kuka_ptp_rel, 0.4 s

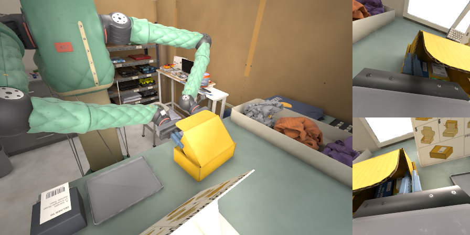R joints 76 0 -116 102 1 -97 118, 674 242 114, 96 7 -28, 6 -100 -5, 6. L joints 51 78 -93 125 -30 -58 116, 652 449 114, 95 13 -28, 15 -99 4, 2. Torso joints 759. Base. Camera 1095 -71 560, -71 47 -51, 55 83 0

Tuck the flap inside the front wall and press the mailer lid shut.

R: PTP_REL {A1 3.43, A2 -0.23, A3 -2.43, A4 5.74, A5 4.29, A6 -1.27, A7 -7.63}
R: GRIP(21.0)
L: PTP_REL {A1 -0.07, A2 0.12, A3 0.02, A4 0.08, A5 -0.25, A6 0.17, A7 0.37}
L: GRIP(0.5)
